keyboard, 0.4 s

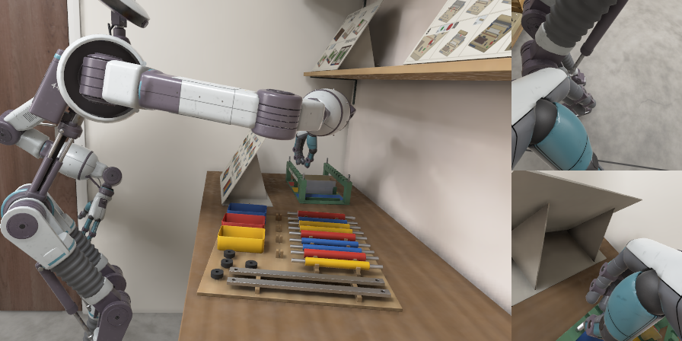R 203 292 1448, -6 99 10, -54 -11 84, 16, tips 21 40 153, 33 76 155, 9 77 155. L -711 661 1560, -62 78 8, -40 -39 83, 119, tips 21 14 152, 30 -130 154, 6 -130 154. Base. Camera 1280, 1 23 97, 100 -6 0

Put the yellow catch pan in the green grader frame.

R> a30 f2 s89 q10 x1
